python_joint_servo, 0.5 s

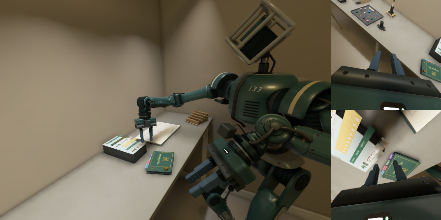R joints 63 42 -57 87 -103 93 117, 527 -221 97, 5 21 -98, -98 -18 -8, 40. L joints 53 77 -46 133 52 -62 -131, 484 272 232, 79 -16 -60, -19 -98 1, 30. Torso joints 364. Base. Camera 610 525 510, -24 -92 -31, -96 27 -5
right.servo_j([1.104, 0.736, -0.988, 1.515, -1.790, 1.628, 2.042])
right.gripper.move(0.040)
left.servo_j([0.927, 1.341, -0.808, 2.319, 0.906, -1.074, -2.293])
left.gripper.move(0.030)
torso.move(0.364)
base.move(0.000, 0.000, 0.000)

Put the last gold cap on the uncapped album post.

right.servo_j([1.067, 0.867, -0.862, 1.265, -1.718, 1.521, 2.183])
left.servo_j([0.928, 1.340, -0.808, 2.319, 0.905, -1.075, -2.293])
